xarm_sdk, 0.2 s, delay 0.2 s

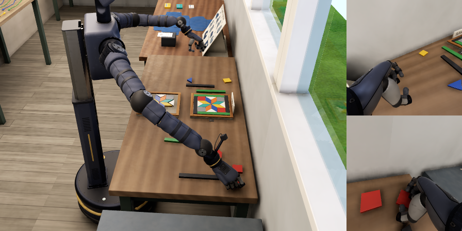R 507 -743 2, 31 15 -94, 52 -85 3, 24, tips 17 19 106, 16 73 107, 6 44 74, -10 41 65, -21 39 59. L 621 301 113, -5 -33 -94, -97 26 -4, 19, tips 17 -23 106, 17 -70 108, 6 -44 74, -10 -40 66, -22 -39 59. Base. Camera 44 -1705 1095, 17 80 -58, 98 -20 0
right.set_servo_cartesian([506.9, -743.4, 1.9, 178.0, -19.9, 32.2])
right.set_gripper_position(215)
right.move_thumb(16.6, 19.1, 106.3)
right.move_index(16.5, 73.3, 107.4)
right.move_middle(6.4, 43.6, 73.8)
right.move_ring(-10.0, 40.7, 65.4)
right.move_little(-21.1, 39.0, 59.3)
left.set_servo_cartesian([620.7, 301.3, 113.0, -177.6, -19.5, -105.6])
left.set_gripper_position(168)
left.move_thumb(16.6, -23.0, 106.5)
left.move_index(17.3, -70.1, 108.0)
left.move_middle(6.3, -43.8, 74.0)
left.move_ring(-9.9, -40.0, 66.0)
left.move_little(-21.6, -39.3, 59.4)
base.move(0.0, 0.0, 0.0)

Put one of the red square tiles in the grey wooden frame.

right.set_servo_cartesian([506.8, -743.0, 13.0, 178.0, -19.9, 32.2])
right.set_gripper_position(82)
right.move_thumb(16.6, 24.4, 105.4)
right.move_index(17.5, 69.3, 106.1)
right.move_middle(6.4, 43.7, 68.4)
right.move_ring(-9.9, 40.7, 60.1)
right.move_little(-20.4, 40.0, 55.1)
left.set_gripper_position(173)
left.move_thumb(16.5, -22.9, 106.5)
left.move_index(17.4, -70.1, 107.9)
left.move_middle(6.3, -43.8, 73.5)
left.move_ring(-10.0, -40.0, 66.0)
left.move_little(-21.3, -38.6, 58.8)
